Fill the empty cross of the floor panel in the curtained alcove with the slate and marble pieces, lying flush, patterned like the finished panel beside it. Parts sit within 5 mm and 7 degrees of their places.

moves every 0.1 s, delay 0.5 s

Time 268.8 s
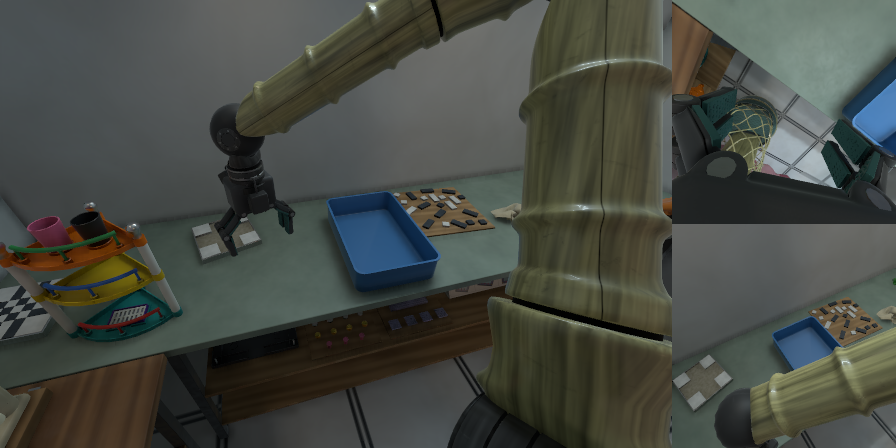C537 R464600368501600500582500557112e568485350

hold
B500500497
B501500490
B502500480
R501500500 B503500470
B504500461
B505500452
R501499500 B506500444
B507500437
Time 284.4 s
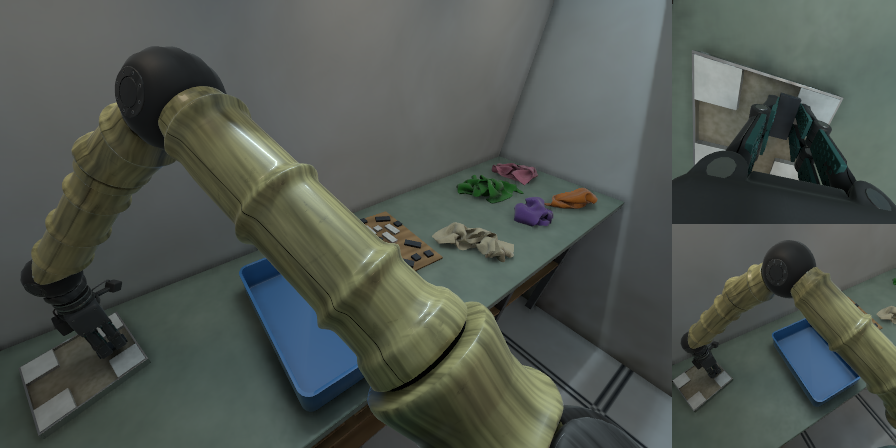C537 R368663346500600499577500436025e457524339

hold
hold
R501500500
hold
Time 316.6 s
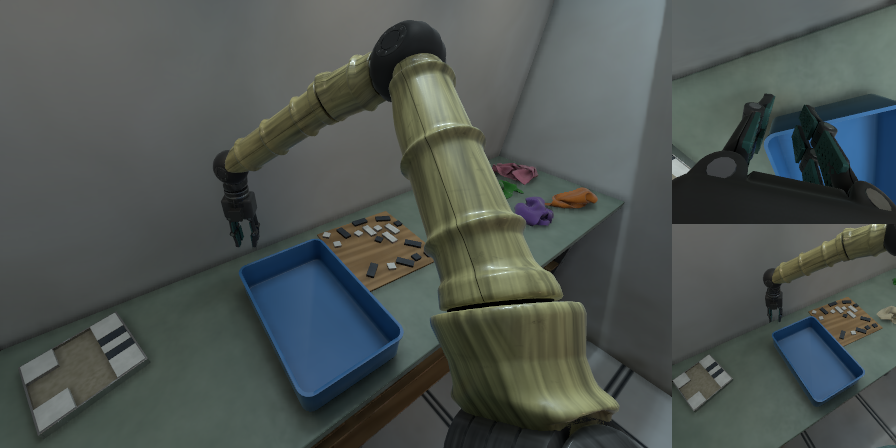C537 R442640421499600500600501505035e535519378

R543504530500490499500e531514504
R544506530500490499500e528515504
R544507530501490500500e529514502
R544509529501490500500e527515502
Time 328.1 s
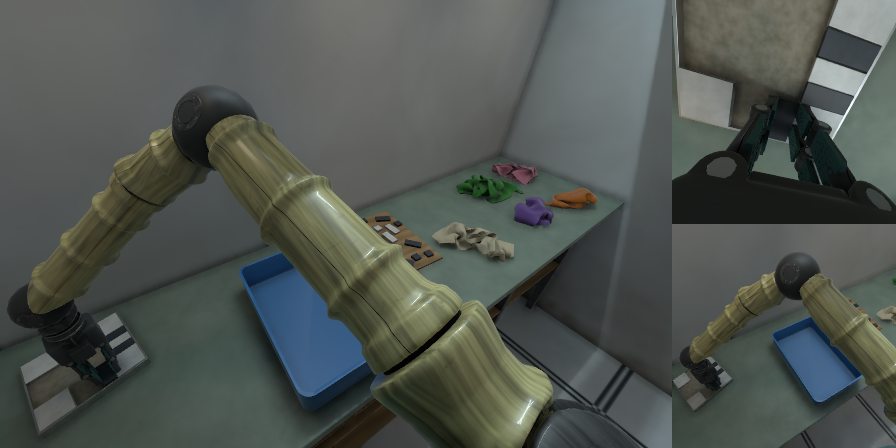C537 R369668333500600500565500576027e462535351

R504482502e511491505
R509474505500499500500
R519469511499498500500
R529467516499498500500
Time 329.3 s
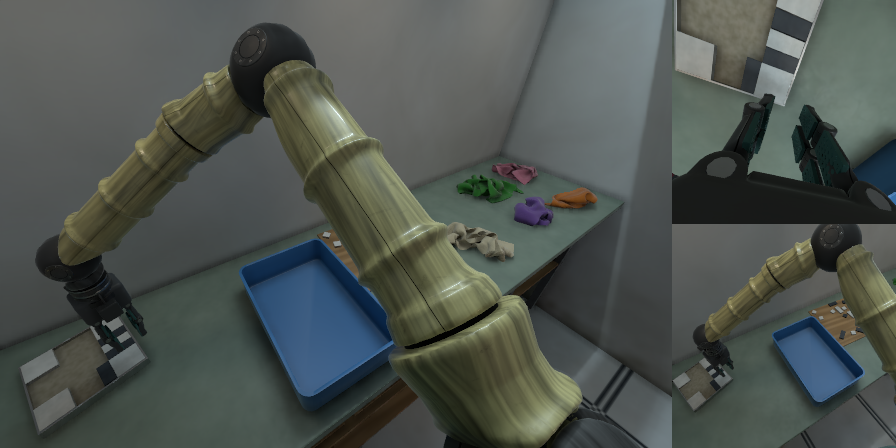C537 R391646346499600500560500580035e488517361

R547496527500498499500e546495511
R546497526500498500500e547497510
R547498526500498500500e547499509
R547498527500498499500e547500508
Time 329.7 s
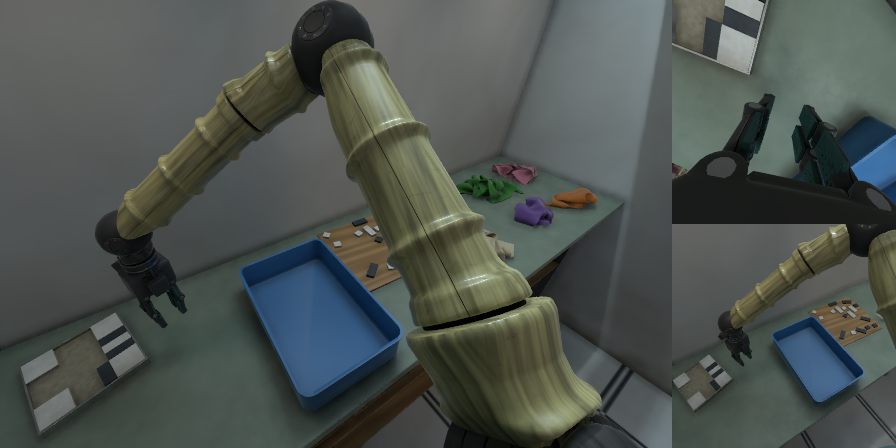C537 R411642357500600500557500582035e508512367

R546499527500497499500e546502507
R546500526e546504505
R547500527500498499500e548504503
R547500526500498499500e548507502
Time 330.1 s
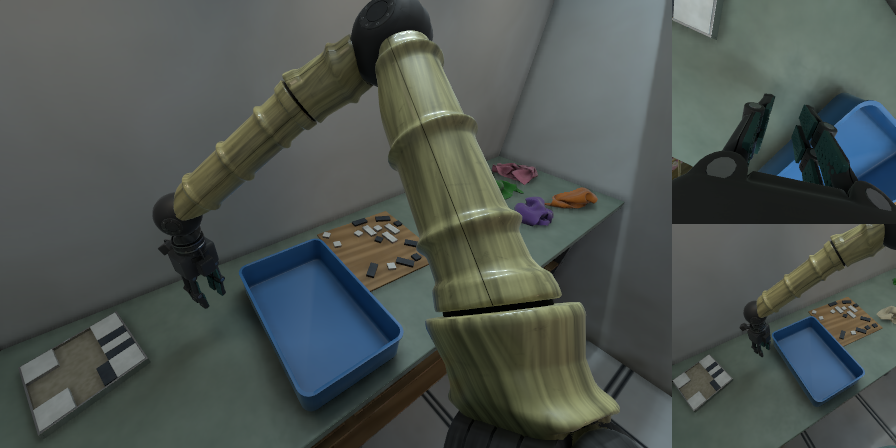C537 R431640369499600500555500584035e529511372

R546500527501498499500e547507500
R546499527501498499500e547507498
R547499526500497499500e547508496
R547500526e546510495
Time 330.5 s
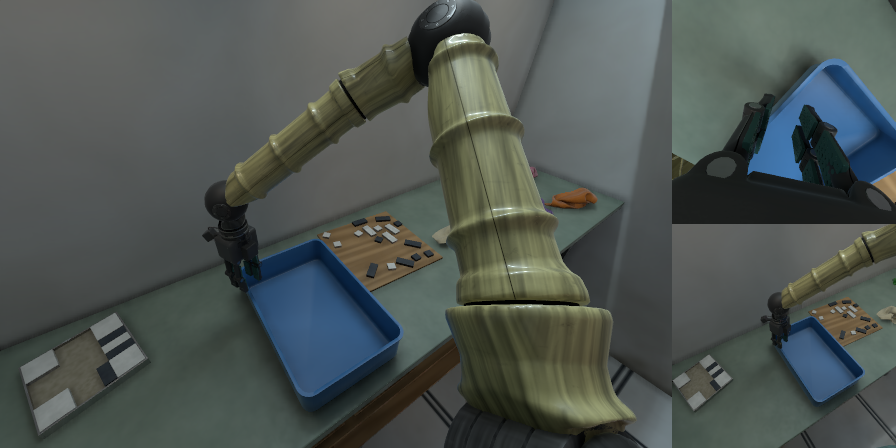C537 R452640380500600500552501586035e550513375

R546500526500498500500e545511494
R545500527501498500500e544512493
R546500527501498499500e543513491
R547500526500498499500e541515490
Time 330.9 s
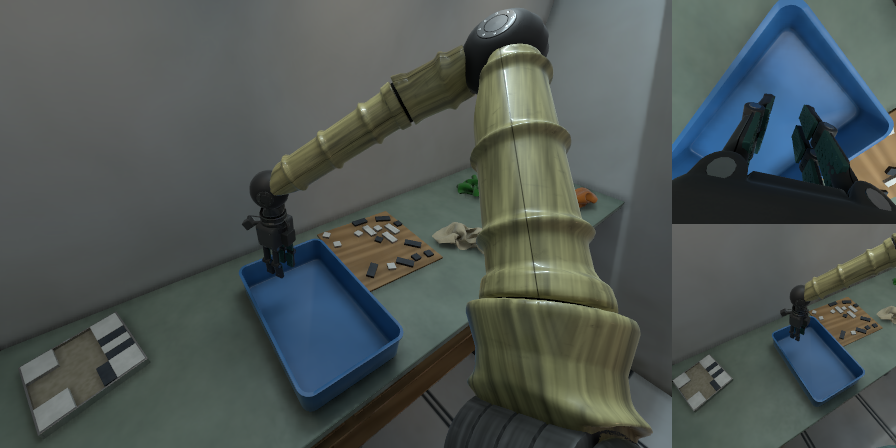C537 R470640391500600500549500587035e566515374

R546499526500498499500e539515489
R546500527501498499500e538516489
R546500527501498499500e536517488
R546500526500498499500e533518488
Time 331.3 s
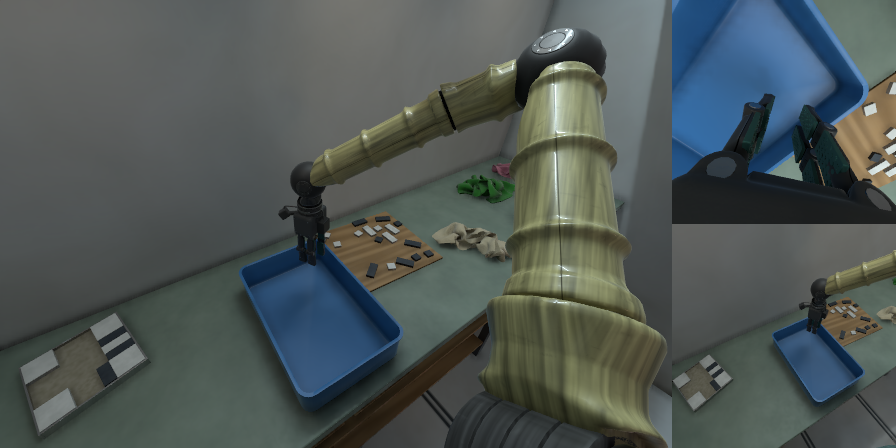C537 R490640402499600500546500589035e587521372

R546502526500498499500e531519488
R546503527501497499500e529519488
R546503527e527520489
R546504526500498499500e524520490
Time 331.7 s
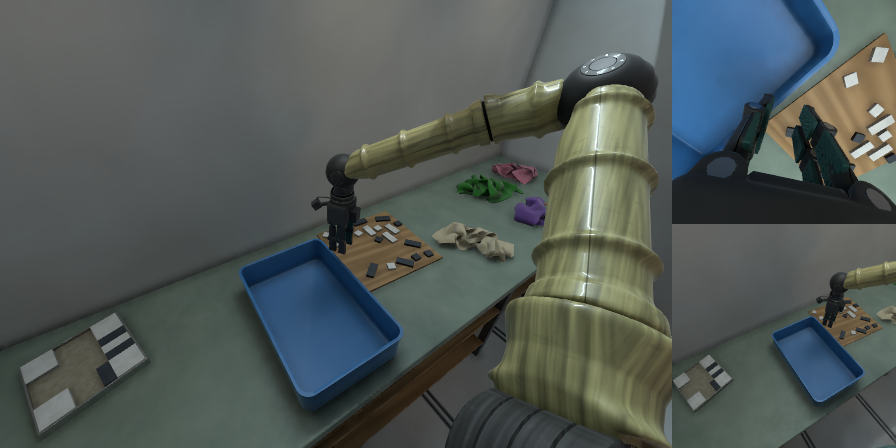C537 R513640415499600500543500590035e609530366

R546506526500498499500e521519490
R545509526501498499500e518521492
R545511527501498499500
R544513526501498499500
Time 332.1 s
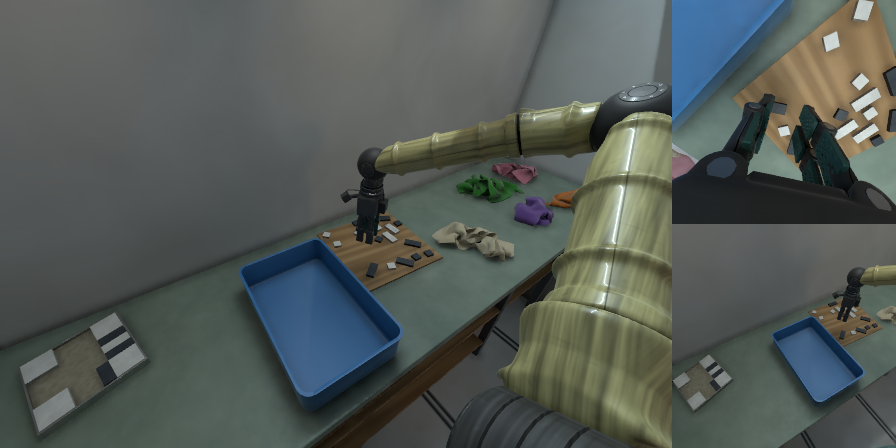C537 R530641425499600500540500592035e620537361

R541516524501498499500e509517497
R536519521501498499500
R530521518501498499500
R523523513
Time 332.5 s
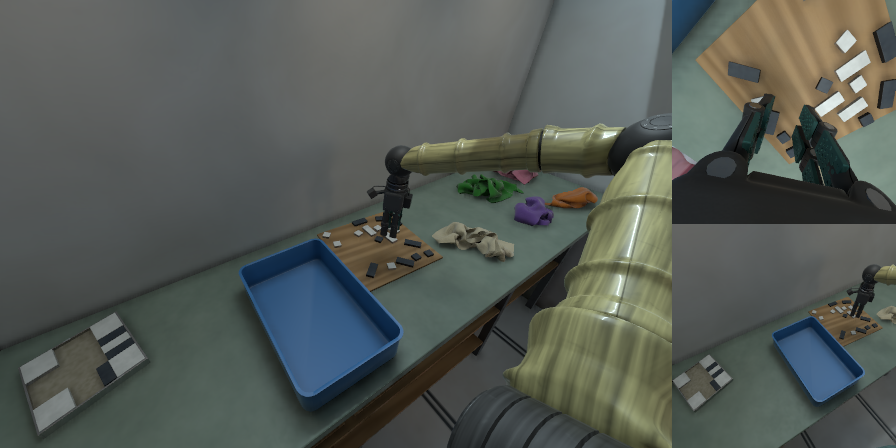C537 R553646438499600499537501593035e632548356

R514522509501499500500
R508520505
R503516501501499499500e496505505
R499511499e497506504
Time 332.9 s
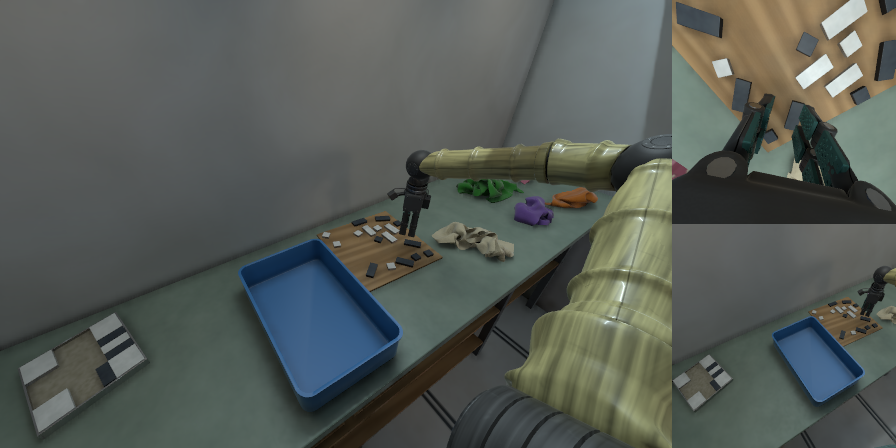C537 R569655447500600500534500594035e633555355

R497507498
R497503497
R497501496
hold
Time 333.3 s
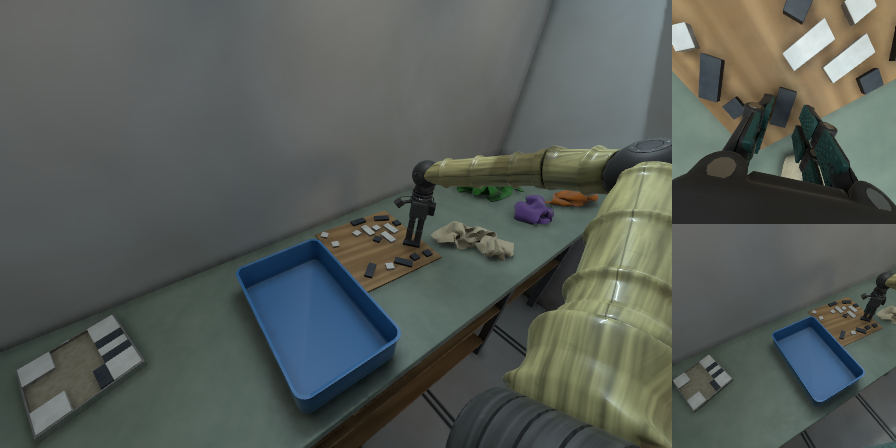C537 R572665449500600500532500595035e629556355

hold
hold
hold
hold
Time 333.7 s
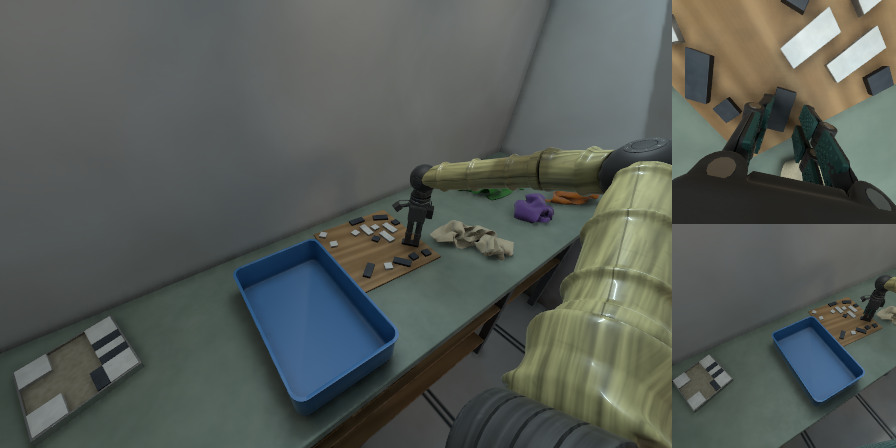C537 R570667448500600500532500595035e627556354

hold
R499501498
hold
hold
